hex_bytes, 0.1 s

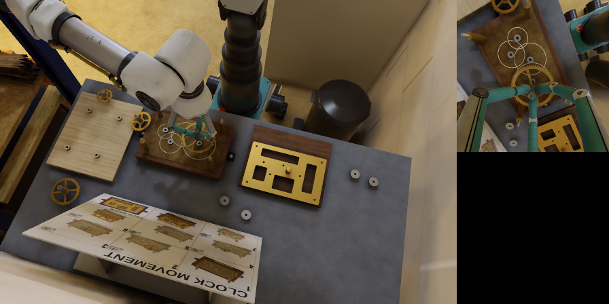R -77 788 375, 0 100 0, 95 0 33, 8, tips 0 -11 199, 8 5 199, -8 5 199. Base. Camera 872, 0 93 38, 100 0 0

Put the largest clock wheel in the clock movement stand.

7FC80180F81B80B800FFF800800800800800800800800800800800800
